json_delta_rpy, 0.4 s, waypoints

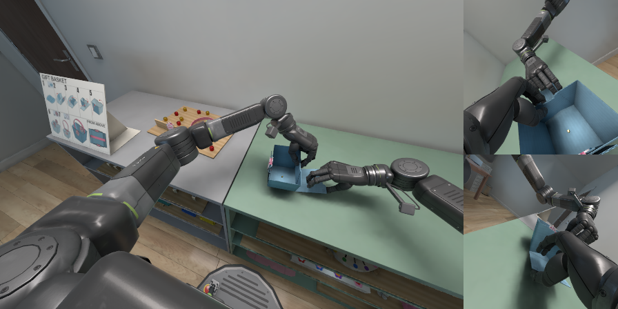R 463 -127 42, -5 50 -86, -10 86 51, 39, tips 15 19 124, 24 73 125, 7 73 125, -10 40 66, -22 39 59. L 504 -58 92, -9 -17 -98, -1 99 -17, 0, tips 15 -36 123, 22 -50 124, 5 -48 123, -10 -43 56, -22 -42 51. Base. Head 22 44. Camera 95 29 510, 63 27 -73, 37 -93 -2

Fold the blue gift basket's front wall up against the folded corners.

{"right": {"position": {"x": -10.9, "y": 12.4, "z": 31.6}, "rotation": {"roll": 15.0, "pitch": -6.9, "yaw": 0.2}, "grip": 0.52, "thumb": {"thumb_x": 0.0, "thumb_y": -5.9, "thumb_z": 0.5}, "index": {"index_x": 0.0, "index_y": 5.5, "index_z": 0.0}, "middle": {"middle_x": 0.0, "middle_y": 4.5, "middle_z": 0.0}, "ring": {"ring_x": -0.2, "ring_y": 0.5, "ring_z": 0.2}, "little": {"little_x": 0.5, "little_y": 0.3, "little_z": 0.1}}, "left": {"position": {"x": -0.2, "y": -0.9, "z": -14.2}, "rotation": {"roll": -0.1, "pitch": -0.1, "yaw": -0.5}, "thumb": {"thumb_x": 2.9, "thumb_y": -22.4, "thumb_z": -9.1}, "index": {"index_x": -1.9, "index_y": 9.8, "index_z": -4.4}, "middle": {"middle_x": 0.1, "middle_y": 9.6, "middle_z": -5.5}, "ring": {"ring_x": -0.1, "ring_y": 0.6, "ring_z": 0.1}, "little": {"little_x": 0.3, "little_y": -0.1, "little_z": 0.1}}}
